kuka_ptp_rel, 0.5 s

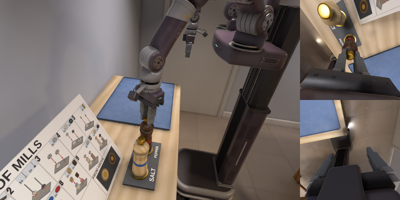R joints 7 10 47 125 -9 -2 2, 266 -211 1064, 0 0 -100, 0 -100 0, 94. L joints 41 50 28 69 0 33 -167, 411 489 1017, 0 0 -100, 81 -59 0, 24. Torso joints 922. Base. Camera 346 1034 1431, 10 -85 -52, -98 -16 8

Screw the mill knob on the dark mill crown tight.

L: PTP_REL {A1 0.08, A2 0.01, A3 -0.02, A4 -0.01, A5 -0.03, A6 0.08, A7 -0.15}
L: GRIP(39.2)
